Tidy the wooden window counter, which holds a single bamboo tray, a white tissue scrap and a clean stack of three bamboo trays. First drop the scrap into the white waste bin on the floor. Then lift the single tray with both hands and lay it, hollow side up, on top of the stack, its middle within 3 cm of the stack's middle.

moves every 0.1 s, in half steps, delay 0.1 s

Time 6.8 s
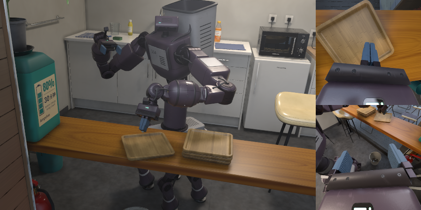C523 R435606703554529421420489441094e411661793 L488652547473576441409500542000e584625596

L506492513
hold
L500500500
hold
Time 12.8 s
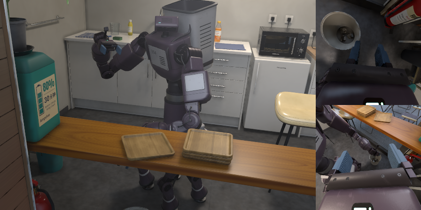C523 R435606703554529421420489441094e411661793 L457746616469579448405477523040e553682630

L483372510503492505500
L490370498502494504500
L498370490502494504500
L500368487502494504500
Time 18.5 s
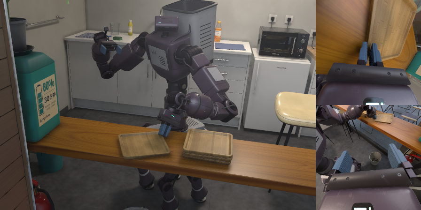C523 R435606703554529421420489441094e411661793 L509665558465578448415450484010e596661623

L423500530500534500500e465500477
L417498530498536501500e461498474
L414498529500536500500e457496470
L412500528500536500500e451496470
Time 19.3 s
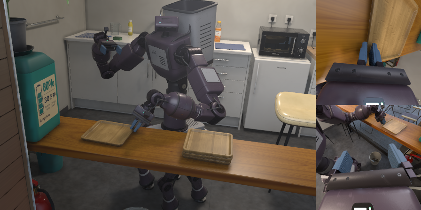C523 R435606703554529421420489441094e411661793 L473666571444578472417451528010e578660611

L418498523500530500500e438496481
L432498521498524501500
L446498517499518503500
L463500511502514504500
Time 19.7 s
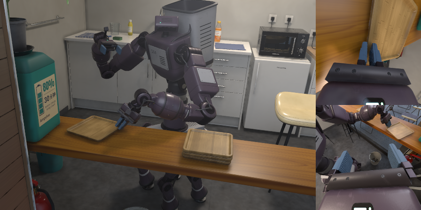C523 R435606703554529421420489441094e411661793 L457665575440578483425451544010e564659607

L477500507501508502516
L490498502
hold
L502500499501502502500
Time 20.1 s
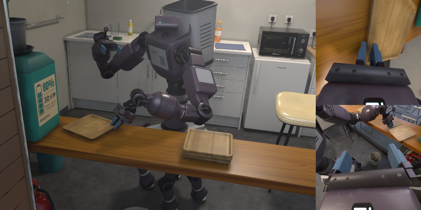C523 R435606703554529421420489441094e411661793 L453665576438577487428450548021e560659606

L504504498
L502504499500500500500
L502502499
hold
hold
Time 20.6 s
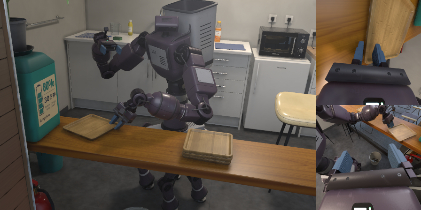C523 R435606703554529421420489441094e411661793 L453665576437577487428450548026e560659606

L506494499
L511484499
L519466502
L531452501502498499504
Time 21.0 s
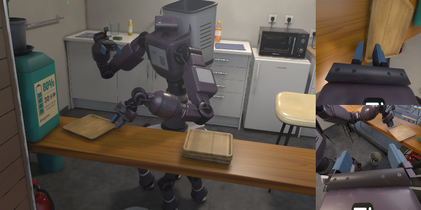C523 R435606703554529421420489441094e411661793 L454663576438577487428450548026e561658605

L557448489510490498500e533480491
L581454475518480496511e547480496
L602468463525470493500e561480502
L613478453529464491506e565478507
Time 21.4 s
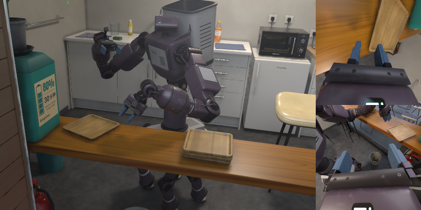C523 R435606703554529421420489441094e411661793 L468652573441580488423448536037e568654604

L618484451529462491500e564480510
L617486449529462491507e562480510
L617488449528462489500e558478510
L620486450527460487506e551476509
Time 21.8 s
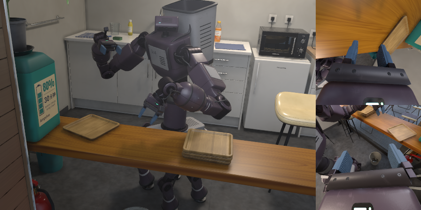C523 R435606703554529421420489441094e411661793 L493649563449586491414449502050e582649605

L620484450525458488500
L620486450525458488506
L620488450524458489500e550462507
L623488451523458487507e556446507
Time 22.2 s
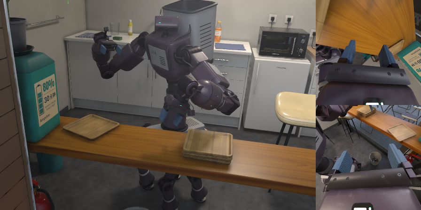C523 R435606703554529421420489441094e411661793 L519645552459591494415459467062e593644607

L624492453520458486500e563428508
L622496454520456486507e555434509
L624502457518456487500e540454510
L622508458517456485506e540450514
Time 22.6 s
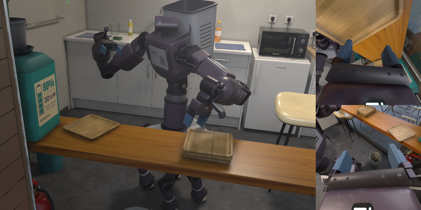C523 R435606703554529421420489441094e411661793 L545644542469595497427474436076e605631609

L623514462516454486500e534452511
L624518463515454484506
L622526467513456485500
L615528468510458484505
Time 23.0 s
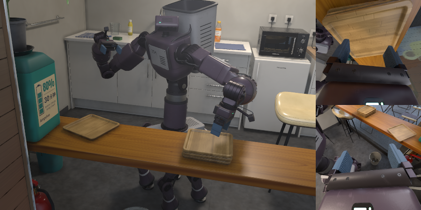C523 R435606703554529421420489441094e411661793 L571647533480598500451490413088e612622612

L602528476509462487500
L582524481507470488500
L556520487505480491500
L533512491502488495500
